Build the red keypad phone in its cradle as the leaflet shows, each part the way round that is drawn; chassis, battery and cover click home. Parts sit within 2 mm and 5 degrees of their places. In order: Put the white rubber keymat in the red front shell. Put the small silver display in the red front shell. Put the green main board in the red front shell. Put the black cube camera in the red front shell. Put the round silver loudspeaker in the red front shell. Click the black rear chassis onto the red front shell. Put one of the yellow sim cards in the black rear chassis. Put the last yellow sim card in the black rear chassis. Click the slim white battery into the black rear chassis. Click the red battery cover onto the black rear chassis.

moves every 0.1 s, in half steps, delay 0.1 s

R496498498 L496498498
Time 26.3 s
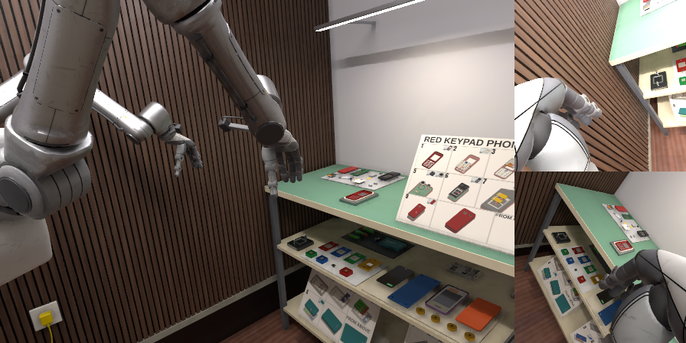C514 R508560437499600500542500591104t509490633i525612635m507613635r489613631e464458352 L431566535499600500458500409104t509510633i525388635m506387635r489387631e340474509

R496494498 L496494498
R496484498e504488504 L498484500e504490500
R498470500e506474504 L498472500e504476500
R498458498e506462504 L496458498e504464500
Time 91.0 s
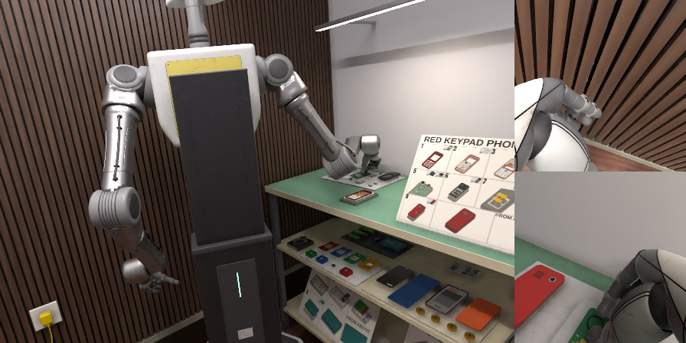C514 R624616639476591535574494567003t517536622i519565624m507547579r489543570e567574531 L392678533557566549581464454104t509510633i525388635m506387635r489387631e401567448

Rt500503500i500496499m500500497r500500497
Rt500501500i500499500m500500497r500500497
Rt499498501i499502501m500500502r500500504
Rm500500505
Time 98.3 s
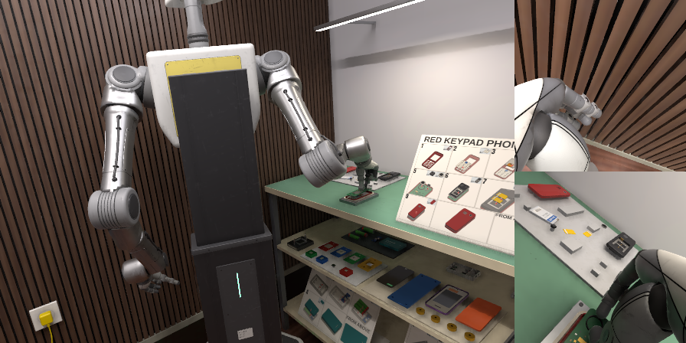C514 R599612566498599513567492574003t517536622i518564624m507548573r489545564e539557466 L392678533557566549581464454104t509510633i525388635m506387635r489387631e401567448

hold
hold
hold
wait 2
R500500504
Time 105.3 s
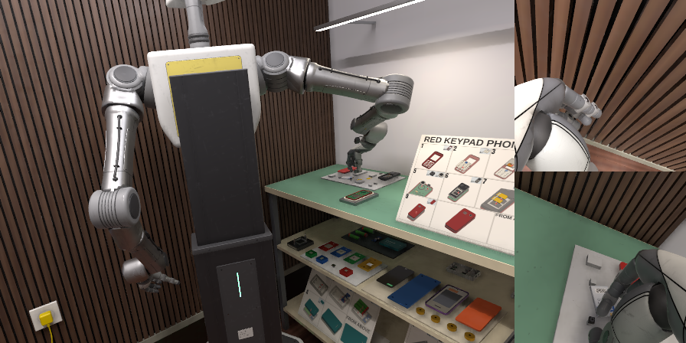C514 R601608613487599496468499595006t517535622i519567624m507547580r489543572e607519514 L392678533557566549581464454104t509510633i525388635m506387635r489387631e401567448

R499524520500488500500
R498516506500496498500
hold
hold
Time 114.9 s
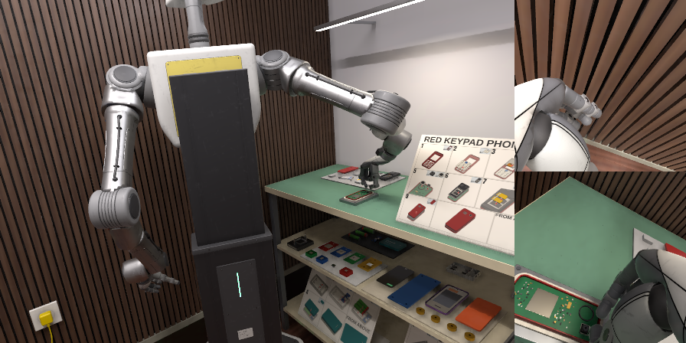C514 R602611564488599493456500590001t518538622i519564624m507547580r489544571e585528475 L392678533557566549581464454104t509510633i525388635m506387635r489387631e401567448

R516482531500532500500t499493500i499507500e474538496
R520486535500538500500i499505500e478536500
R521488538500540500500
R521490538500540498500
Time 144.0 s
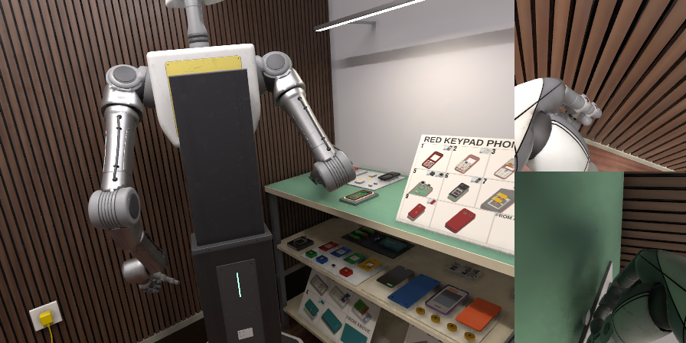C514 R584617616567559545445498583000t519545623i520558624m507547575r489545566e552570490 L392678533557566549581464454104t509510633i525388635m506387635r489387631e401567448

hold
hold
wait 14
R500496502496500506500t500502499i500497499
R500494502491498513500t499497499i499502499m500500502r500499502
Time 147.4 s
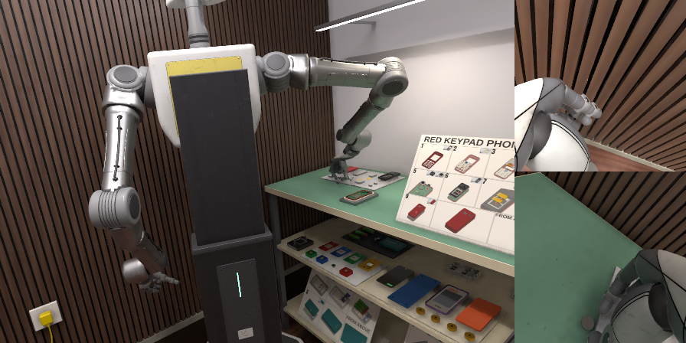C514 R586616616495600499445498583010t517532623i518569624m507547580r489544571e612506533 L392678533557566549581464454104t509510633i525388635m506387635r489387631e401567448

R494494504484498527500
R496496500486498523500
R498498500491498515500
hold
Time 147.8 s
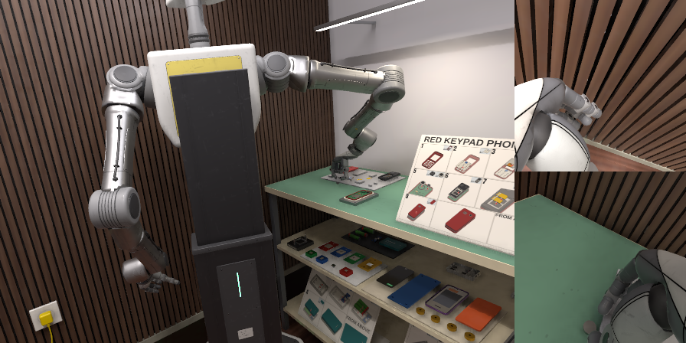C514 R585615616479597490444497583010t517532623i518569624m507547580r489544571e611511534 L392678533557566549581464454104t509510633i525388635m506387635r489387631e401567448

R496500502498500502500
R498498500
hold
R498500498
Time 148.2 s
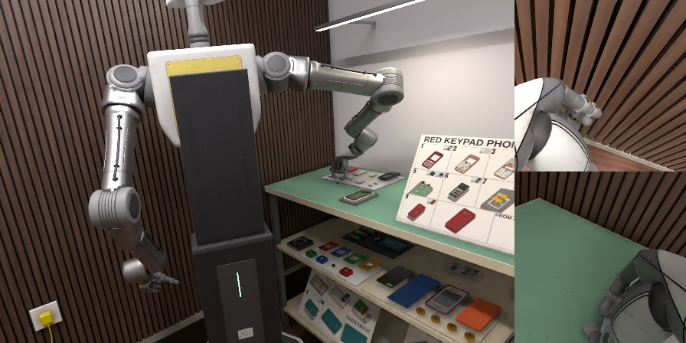C514 R584615616477597488444497583010t517532623i518569624m507547580r489544571e610514535 L392678533557566549581464454104t509510633i525388635m506387635r489387631e401567448

R494508500
R492514499
R492516499
R494512500
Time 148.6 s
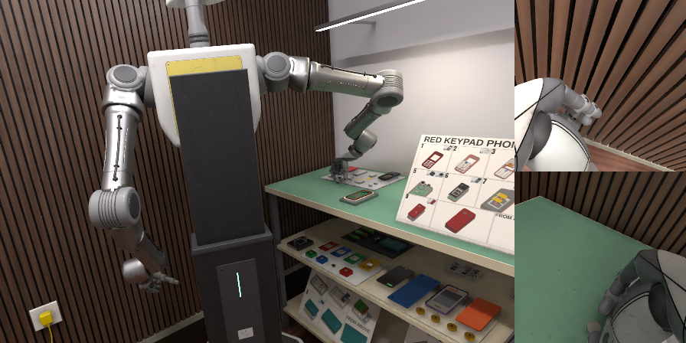C514 R584617616477597488444497583010t517532623i518569624m507547580r489544571e610515535 L392678533557566549581464454104t509510633i525388635m506387635r489387631e401567448

R496510500e499502508
R498508500e499502508
R498504500e498506500
hold
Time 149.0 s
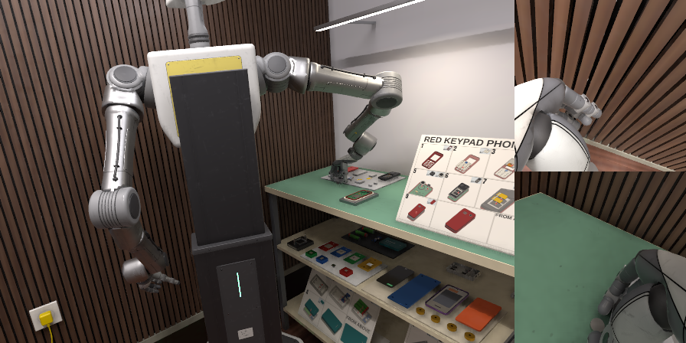C514 R583620616477597488444497583010t517532623i518569624m507547580r489544571e610516536 L392678533557566549581464454104t509510633i525388635m506387635r489387631e401567448

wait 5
R498498498
hold
hold
hold
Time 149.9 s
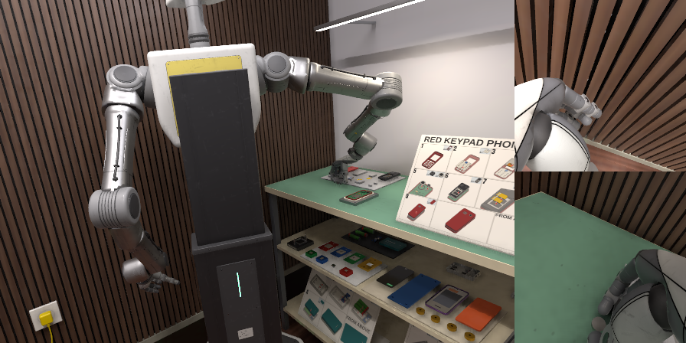C514 R583620616477597488444497583010t517532623i518569624m507547580r489544571e609517535 L392678533557566549581464454104t509510633i525388635m506387635r489387631e401567448

Rt501505499i500497500
Rt501506499i500495500
Rt501506500
Rt501504500i501495500
Rt501504500i501495500
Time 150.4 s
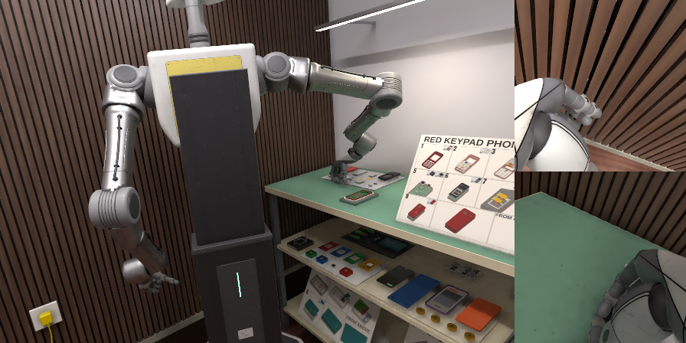C514 R583620616477597488444497583002t518537622i518565624m507547580r489544571e609517535 L392678533557566549581464454104t509510633i525388635m506387635r489387631e401567448

Rt501505500i501495500
R498498500t500502499i500498499
Rt500504498i500497497m500500497r500500497
hold
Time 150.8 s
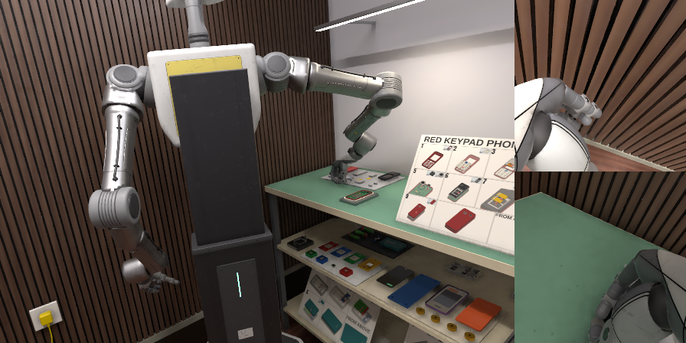C514 R583619616477597488444497583001t518538623i519564625m507547580r489544571e609517535 L392678533557566549581464454104t509510633i525388635m506387635r489387631e401567448

Rt501505499i501495498m500500496r500500497
Rm500500497r500500497
Rm500500497
Rr500501498
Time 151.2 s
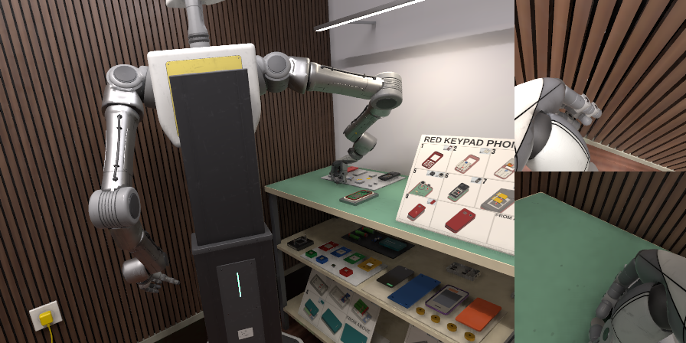C514 R583620616477597488444497583001t518538623i519564624m507547575r489544567e609517535 L392678533557566549581464454104t509510633i525388635m506387635r489387631e401567448

R498496500
R498492500
R498490500
R498488500
R502490502
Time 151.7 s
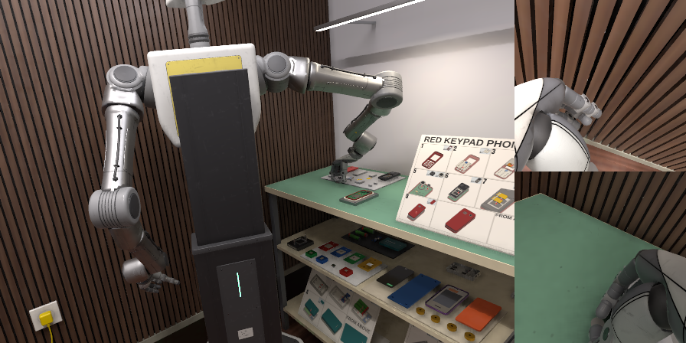C514 R583619616477597488444497583001t518538623i519564624m507547574r489545566e610516535 L392678533557566549581464454104t509510633i525388635m506387635r489387631e401567448

R506494504
R508498505
R506498504
R506498504
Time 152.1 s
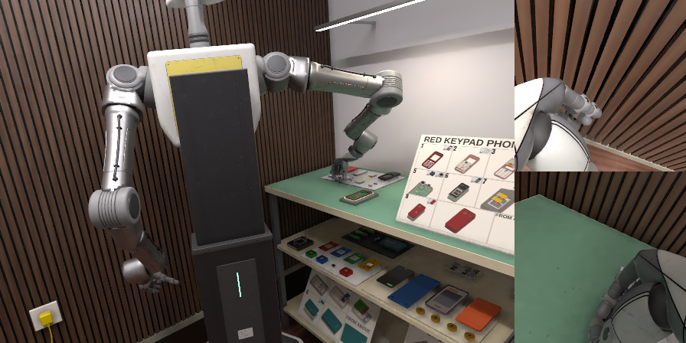C514 R584617617477597488444497583001t518538623i519564624m507547574r489545566e610516535 L392678533557566549581464454104t509510633i525388635m506387635r489387631e401567448

hold
hold
hold
R496498500500500498500
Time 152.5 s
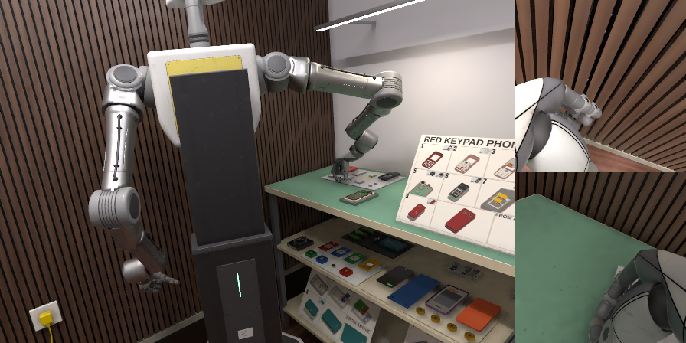C514 R585617617477597488444497583001t518538623i519564624m507547574r489545566e610516536 L392678533557566549581464454104t509510633i525388635m506387635r489387631e401567448

R496498500502500494500
R498498498505502490500
R498498498509502489500
R496498498511500487500
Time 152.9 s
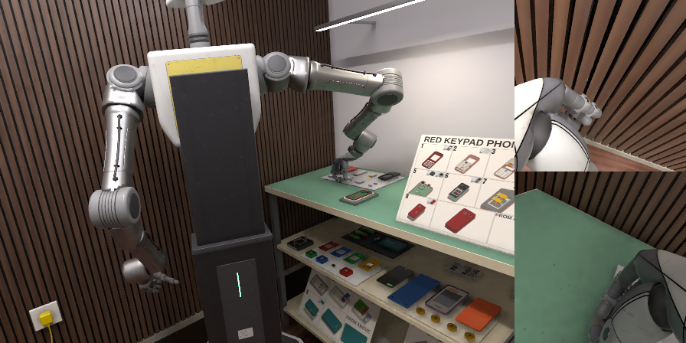C514 R585617617482598490445498583001t518538623i519564624m507547574r489545566e610514536 L392678533557566549581464454104t509510633i525388635m506387635r489387631e401567448

R494498498511500483500
R494498498511500483500e508444529
R494500496511500483500i500496499m500500501e505444536
R494500496511500487500e502486494
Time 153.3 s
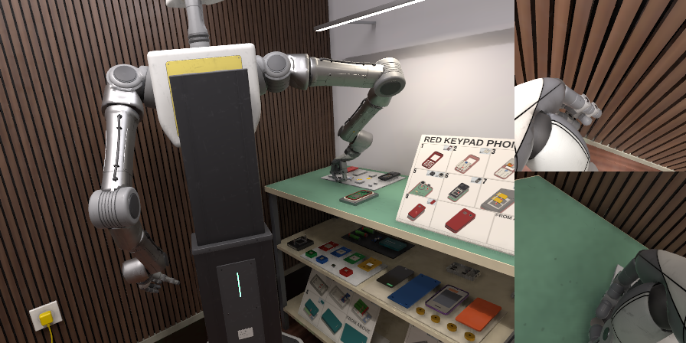C514 R585618617493600498445498583000t518539623i519563624m507547574r489545566e612506539 L392678533557566549581464454104t509510633i525388635m506387635r489387631e401567448

R490498497509500489500
R494500496509500489500t500501500i500498500
R498498496511502485500t500501501i500498501m499500506r500499506
R498500498513502483500t500503501i500496501
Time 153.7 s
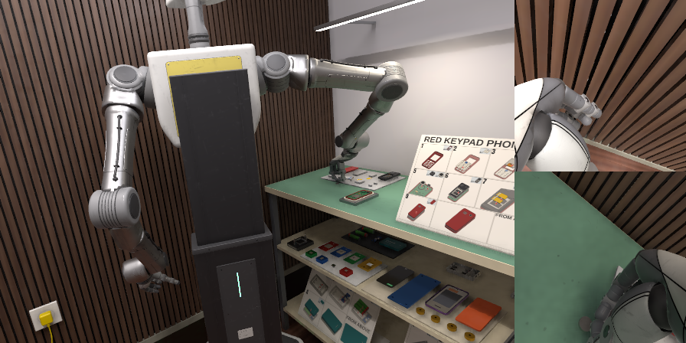C514 R585618617502600504444498583000t518543622i519559623m507547575r489545566e611509532 L392678533557566549581464454104t509510633i525388635m506387635r489387631e401567448

R496502498513502483500t500500501i500499500
R496500498511500483500t500503499i500496498m500501500r500500499
R496502498511500483500t501504499i501496498m500500497r500500497
R496500498511500483500r500500497
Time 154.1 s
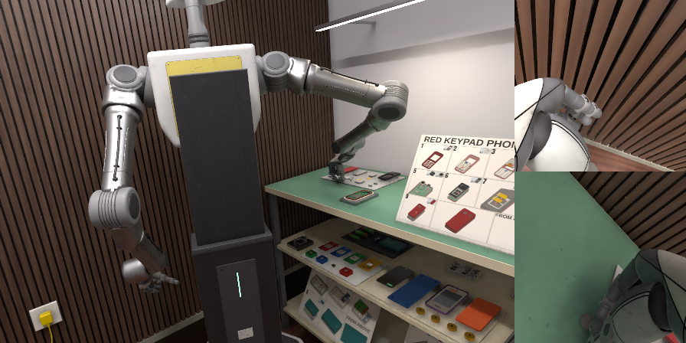C514 R585618617514598512444498583000t519544623i519558624m507547579r490544570e606524517 L392678533557566549581464454104t509510633i525388635m506387635r489387631e401567448

R494500498511502483500m500500497r500501497
R496500500511502485500m500500498
R496500500507500490500m500500498
R498498502504500494500
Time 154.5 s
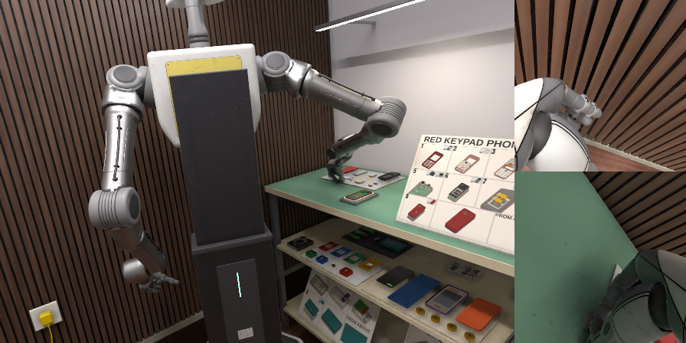C514 R585618617524595519445497583000t519545623i520558624m507547576r489545567e599536508 L392678533557566549581464454104t509510633i525388635m506387635r489387631e401567448

R498500502502500496500
R498500500
hold
hold
R498490502495500508500
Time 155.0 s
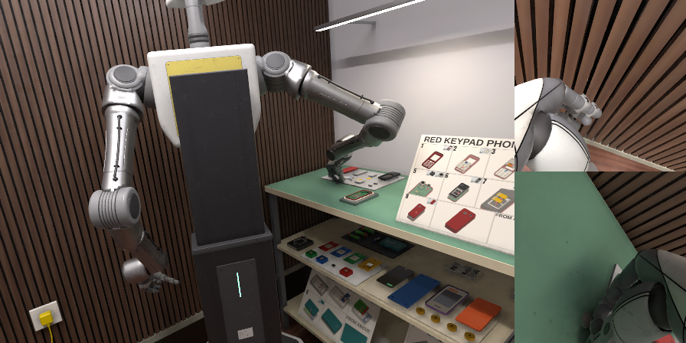C514 R585618617527594521444497583000t519545623i520558624m507547575r490545567e597538507 L392678533557566549581464454104t509510633i525388635m506387635r489387631e401567448

R500480502491500513500t499497499i499502499m500500501r500499501
R502478502489506517500t498486500i498513500m500500502r500499503
R502482502491516517500t496479500i497520499m500499504r500499504
R500488500495526516500t497481500i498518500
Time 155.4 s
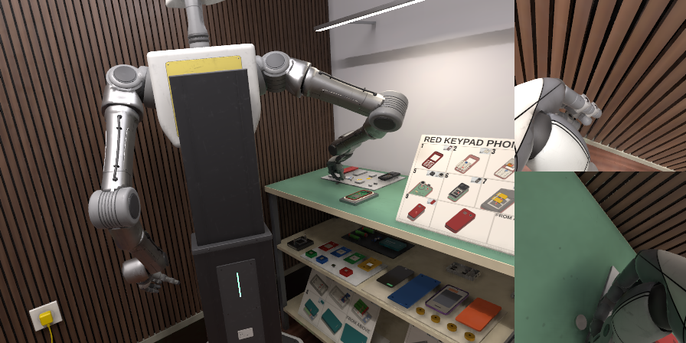C514 R585615617519597516446497584000t518541622i519561624m507547576r490544568e602530511 L392678533557566549581464454104t509510633i525388635m506387635r489387631e401567448

R498494498499534512500m500500502r500500502
R498496498501538510500m500501502
R498496498501538510500
R500498500501538510500
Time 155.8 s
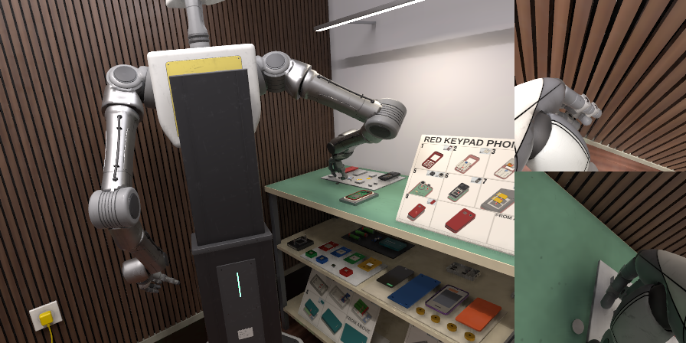C514 R585614617512599510466494594023t515523622i517578624m507546579r490543571e596538506 L392678533557566549581464454104t509510633i525388635m506387635r489387631e401567448

R500498500501538508500
R500498500503538508500
R498496498503536508500
R498498498503536508500
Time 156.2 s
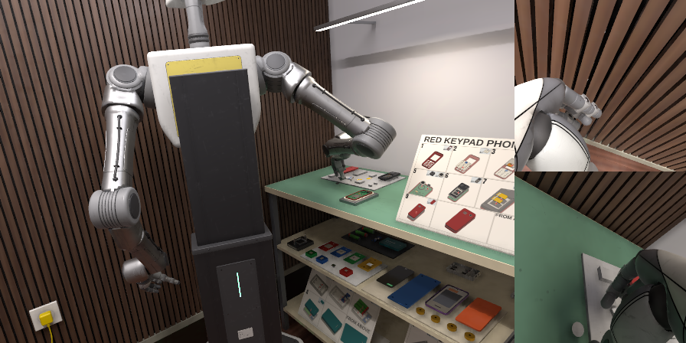C514 R585614616507599509494491599024t515522622i517579624m507547580r490543571e585551501 L392678533557566549581464454104t509510633i525388635m506387635r489387631e401567448

R498498498506536506500
R500498498506538506500
R498498498506538506500
R498498500506536506500
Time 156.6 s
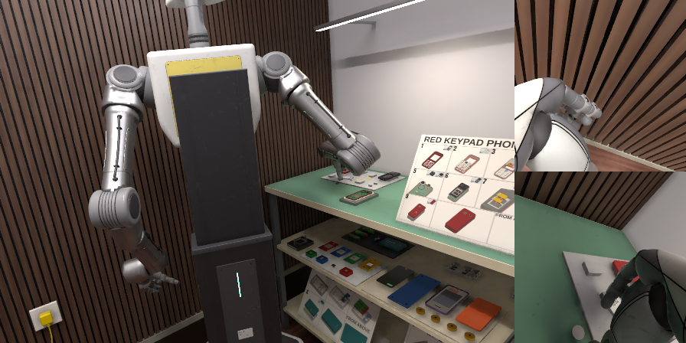C514 R585613616503599511521488597024t515522622i517579624m507547580r490543571e571563499 L392678533557566549581464454104t509510633i525388635m506387635r489387631e401567448

R496498500508536507500
R498498498508536505500
R498498498508536505500
R498498500508536503500
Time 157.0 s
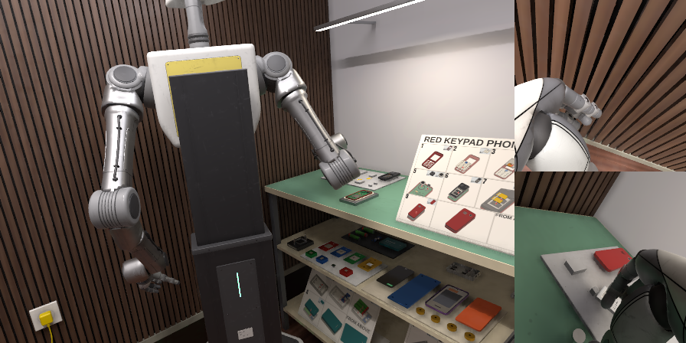C514 R585613616501599516546485588024t515522622i517579624m507547580r490543571e556573500 L392678533557566549581464454104t509510633i525388635m506387635r489387631e401567448

R496500500508536503500e433530517
R498500498510536503500e451520513
R498500498510536503500e463514509
R498498498508534503500e467514510
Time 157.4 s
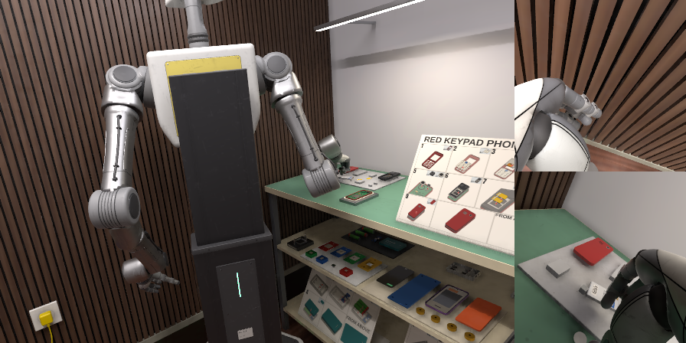C514 R585613615503598522568482572024t515522622i517579624m507547580r490543571e543579502 L392678533557566549581464454104t509510633i525388635m506387635r489387631e401567448

R498498498508530501500e473510510
R498508498504520500500e490504503
R498516500e504498496
Re508496497
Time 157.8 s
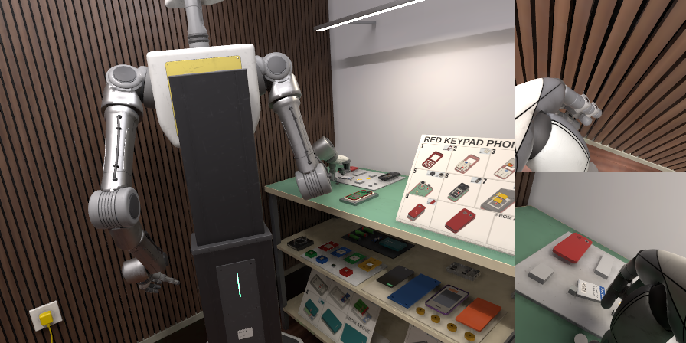C514 R585613615506596526581480555024t515522622i517579624m507547580r490543571e538581504 L392678533557566549581464454104t509510633i525388635m506387635r489387631e401567448

R500504500
hold
hold
R498502506e508500501
